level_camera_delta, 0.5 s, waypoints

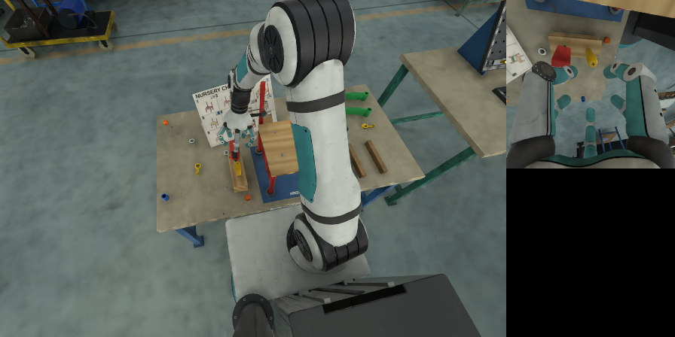R -65 713 502, -11 97 -22, -57 -25 -78, 74, tips 0 -45 147, 43 -14 147, 26 36 147, -27 36 146, -43 -14 147. Base. Head -12 62. Camera 1033, 0 88 47, 100 0 0

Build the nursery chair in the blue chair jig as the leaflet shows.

R482561548526439495495t500502500i499501500m499499500r502498500l502501500 B500500500 E501500
